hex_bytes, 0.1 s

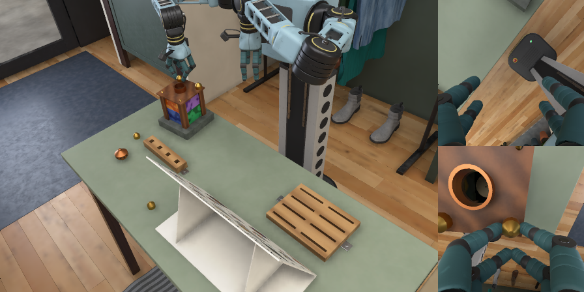R -204 730 1200, 1 100 1, -82 0 57, 18, tips 19 -17 131, 19 17 131, -19 6 127, -19 -6 127. L 45 644 1061, 0 100 0, 17 0 99, 79, tips 19 48 131, 19 -48 131, -19 -48 131, -19 48 131. Base. Camera 895, -6 67 74, 100 10 0

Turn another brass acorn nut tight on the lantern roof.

8007D380080B7FDAC8F79800800800800800800800800800800800800800800800800800800495800800800800800800800800800800800800800800800
